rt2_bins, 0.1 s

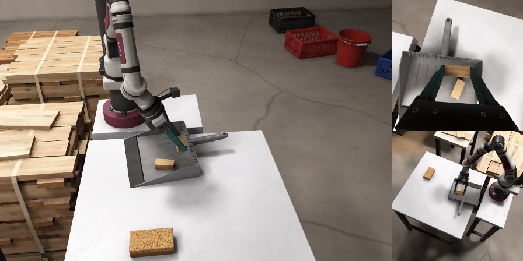R 187 -291 87, 51 5 -86, 15 -99 3, 59. Camera 140 -1194 801, 8 80 -60, 99 -10 0

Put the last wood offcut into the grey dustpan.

0 123 141 118 129 129 135 99
